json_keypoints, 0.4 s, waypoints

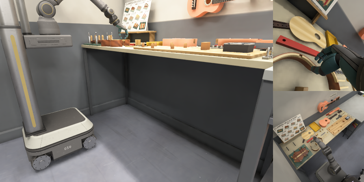R 592 -116 865, -1 0 -100, 88 -47 -1, 20, tips 12 23 104, 18 56 105, 4 56 105. Base. Camera -202 -1305 877, 58 75 -32, 79 -62 -1
{"arm": {"points": [593.3, -116.4, 984.5, 574.9, -107.1, 864.7, 610.0, -125.8, 864.4], "thumb": [12.4, 23.4, 104.1], "index": [18.2, 55.8, 104.9], "middle": [3.7, 55.6, 105.0]}, "base": [0.0, 0.0, 0.000]}

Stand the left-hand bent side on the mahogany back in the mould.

{"arm": {"points": [593.4, -116.0, 970.2, 575.3, -106.8, 850.4, 610.0, -125.3, 850.1], "thumb": [12.4, 24.1, 104.1], "index": [18.2, 55.9, 104.9], "middle": [3.8, 55.3, 105.4]}, "base": [-0.1, 0.0, 0.000]}
